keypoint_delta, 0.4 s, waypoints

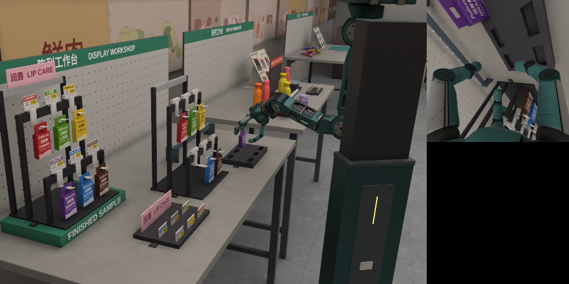R 147 571 1844, -55 81 22, 7 30 -95, 70, tips 0 -43 152, 38 22 153, -37 22 152. Base. Camera 700, 1 32 95, 100 -3 0

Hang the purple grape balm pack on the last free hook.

R548543620501499505500501496t500500500i500500500m500500500 B500500500
